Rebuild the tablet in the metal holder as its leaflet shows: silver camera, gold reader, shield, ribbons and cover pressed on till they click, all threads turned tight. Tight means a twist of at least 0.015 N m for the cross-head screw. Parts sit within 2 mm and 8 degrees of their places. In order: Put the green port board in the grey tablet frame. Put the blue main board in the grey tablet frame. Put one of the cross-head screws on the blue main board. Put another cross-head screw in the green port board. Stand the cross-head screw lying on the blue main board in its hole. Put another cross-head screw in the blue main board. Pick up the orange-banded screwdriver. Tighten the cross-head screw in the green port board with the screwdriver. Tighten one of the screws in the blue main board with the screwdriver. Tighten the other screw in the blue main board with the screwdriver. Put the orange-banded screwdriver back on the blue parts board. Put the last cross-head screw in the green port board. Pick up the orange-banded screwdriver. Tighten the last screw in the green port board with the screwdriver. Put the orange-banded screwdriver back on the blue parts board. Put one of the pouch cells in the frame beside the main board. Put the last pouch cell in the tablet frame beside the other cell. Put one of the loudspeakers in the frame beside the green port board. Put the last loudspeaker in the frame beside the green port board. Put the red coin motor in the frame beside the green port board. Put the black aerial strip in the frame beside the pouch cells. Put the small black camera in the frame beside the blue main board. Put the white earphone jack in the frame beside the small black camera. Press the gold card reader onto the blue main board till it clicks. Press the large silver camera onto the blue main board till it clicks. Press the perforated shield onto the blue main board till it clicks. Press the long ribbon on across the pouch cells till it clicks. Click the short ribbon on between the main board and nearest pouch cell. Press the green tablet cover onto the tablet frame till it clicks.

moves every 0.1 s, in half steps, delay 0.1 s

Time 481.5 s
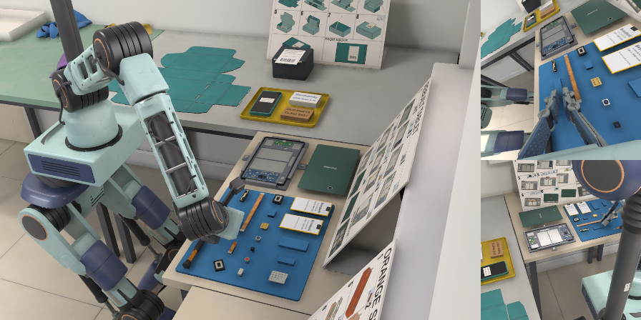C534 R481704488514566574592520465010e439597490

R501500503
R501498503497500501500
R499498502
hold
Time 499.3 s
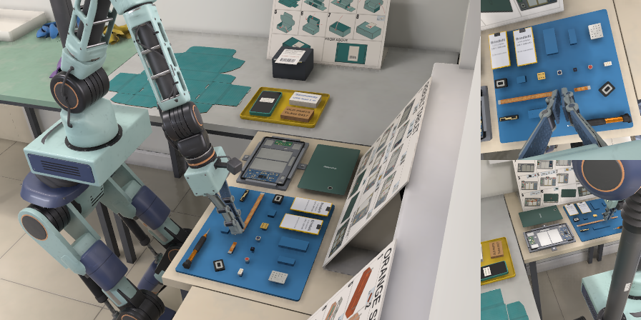C534 R484703481536593492476501403006e426565523

R493500501497478474500
R493500501497480474500
R496502500498480472500
R496504500499476466500
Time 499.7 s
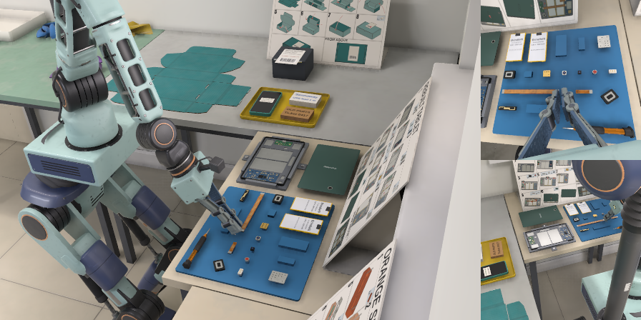C534 R482703482554584495490501400006e417566512

R495504497499472455500
R491506496500474453500
R491508496502478459500
R496508500503486475500
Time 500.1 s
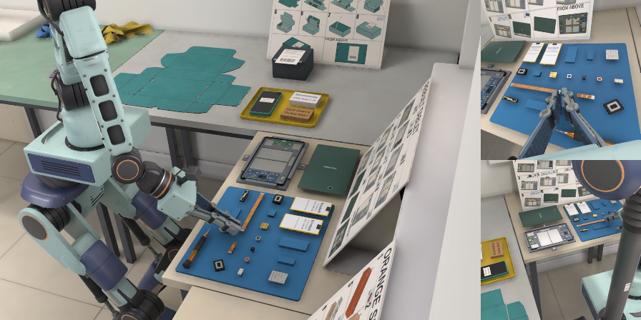C534 R480704481576564507509500400006e414577495

R497504501503494490500
hold
hold
hold
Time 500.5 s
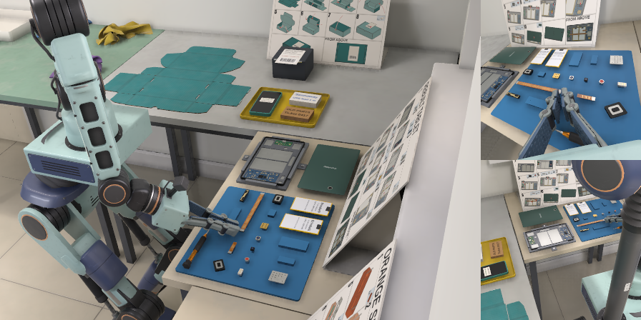C534 R480705481581558512514500401006e413579491

R502502501499502502500
R503504499499506502500
R502504501
R502504501
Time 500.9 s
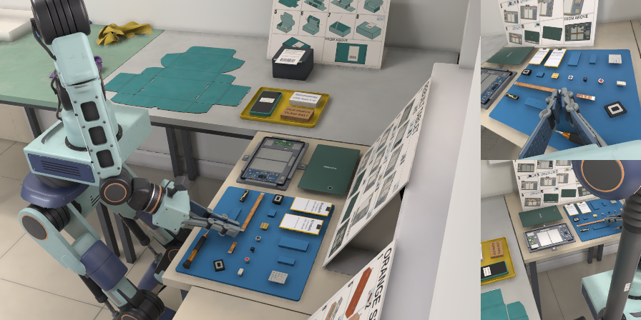C534 R480705481581558509511500401006e413579492

hold
hold
hold
R500500500500498500500
R500502500500496500500
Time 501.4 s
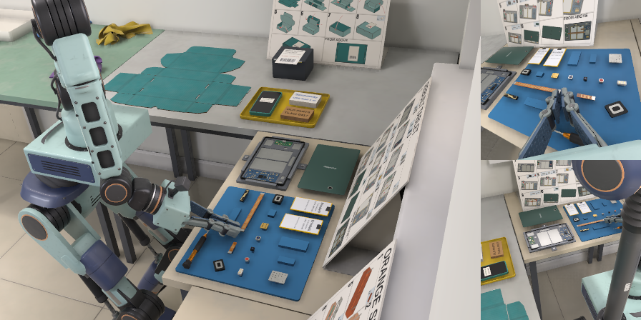C534 R480706481581558510512500401006e414580492

hold
R498502499
hold
hold
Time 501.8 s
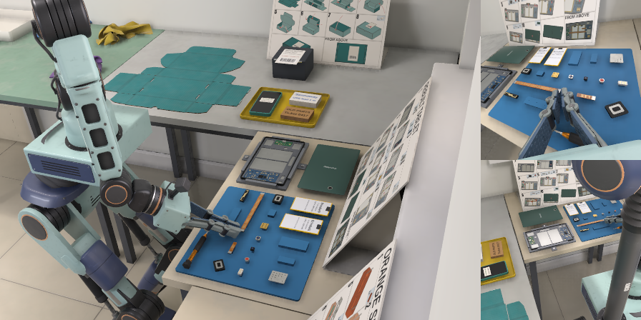C534 R480706481581558511513500401006e414580491

hold
R502502501
hold
hold
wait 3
